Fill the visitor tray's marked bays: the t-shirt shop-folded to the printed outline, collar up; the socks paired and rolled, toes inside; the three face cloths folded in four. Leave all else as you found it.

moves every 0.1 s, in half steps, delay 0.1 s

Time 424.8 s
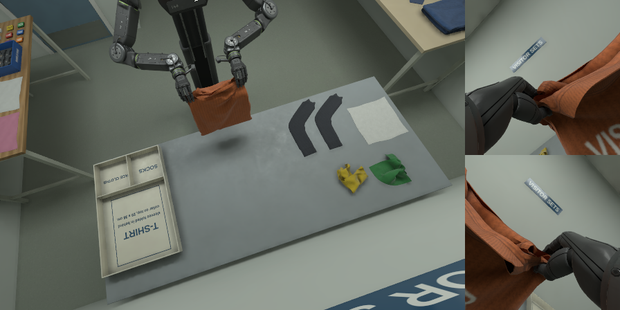C570 R441703394527567431525425438002t513531604i518545606m504544606r489538602l477540592e350694460 L496703412518567428484575565001t515468604i518453607m503456606r490461602l477460592e533695517

L500496502
hold
hold
hold
hold
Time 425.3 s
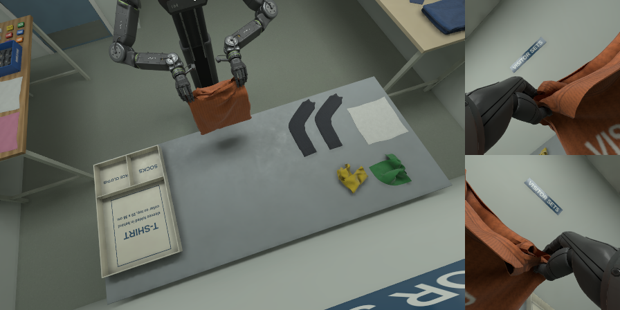C570 R441702394527567431525426438002t513531604i518545606m504544606r489538602l477540592e350693460 L496703411518567428484575565001t515468604i518453607m503456606r490461602l477460592e533694518

hold
hold
hold
hold
hold
R498498504 B502498500
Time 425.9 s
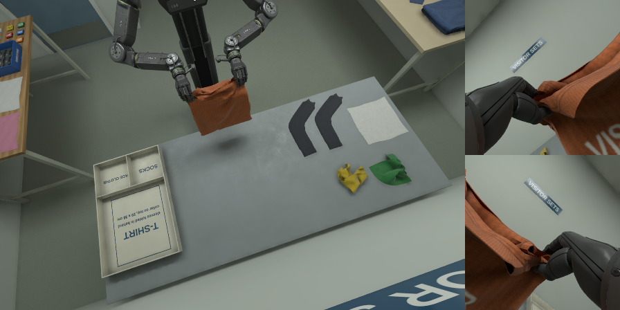C570 R441702394527567431525425438002t513531604i518545606m504544606r489538602l477540592e350693460 L496703411518567428484575565001t515468604i518453607m503456606r490461602l477460592e533694518

B505493500
L498498500 B509487500
B514481500
B519475500
B523469500
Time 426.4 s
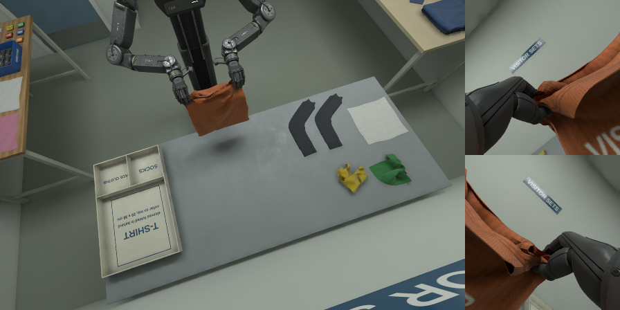C570 R437702388527567431525425438002t513531604i518545606m504544606r489538602l477540592e346693455 L492702406518567427484575564001t515468604i518453607m503456606r490461602l477460592e529694512

B526464500
B530460500
B533456500
B536452500
B538448500
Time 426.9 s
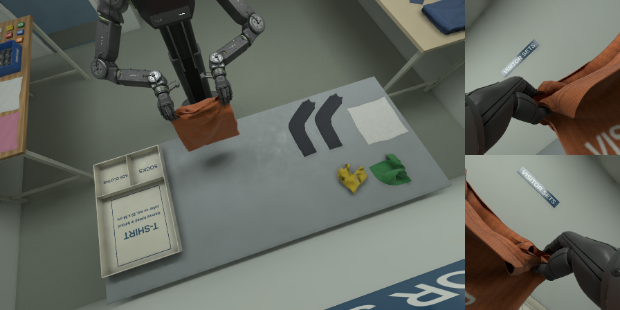C570 R422702367527567431525425438002t513531604i518545606m504544606r489538602l477540592e332693435 L477702384518567428484575565001t515468604i518453607m503456606r490461602l477460592e515694492

B540446501
B542444501
B543442500
B543441500
B543442500
